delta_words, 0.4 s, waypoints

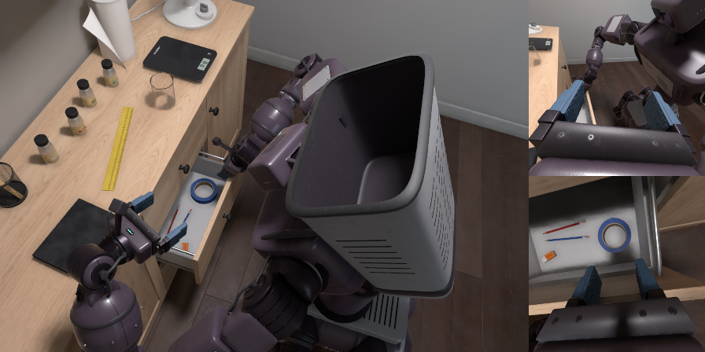R -22 1271 856, -45 88 14, 29 0 96, 55. L -135 775 395, 65 17 74, 75 0 -66, 94. Camera 1835, 8 83 55, 100 -10 0

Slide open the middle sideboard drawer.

R right 71 down 2 near 22 tipaway 0 L right 1
